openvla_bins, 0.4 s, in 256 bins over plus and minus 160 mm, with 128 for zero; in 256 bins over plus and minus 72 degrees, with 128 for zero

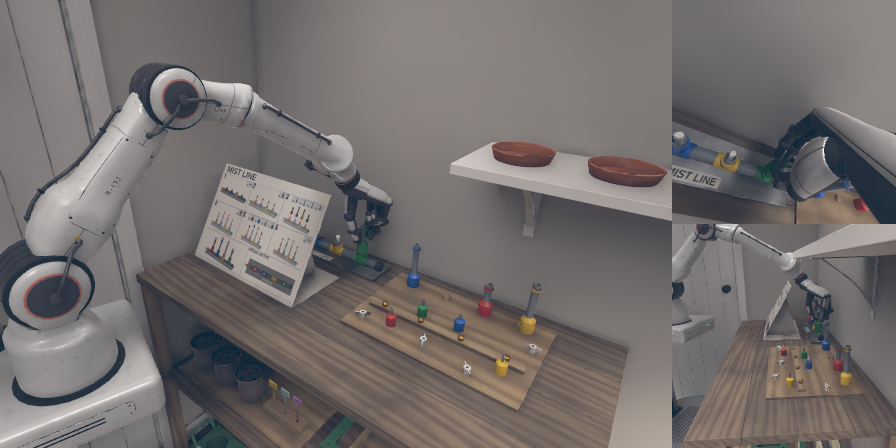R 76 29 1212, -2 91 41, 78 -25 58, 23, tips 21 44 176, 34 89 178, 9 89 178, -14 56 91, -31 56 80. Base. Camera 639, 2 -91 -41

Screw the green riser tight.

128 128 128 128 104 117 43 129 128 128 128 128 128 128 128 128 128 129 130 129 128 130 128 128 128
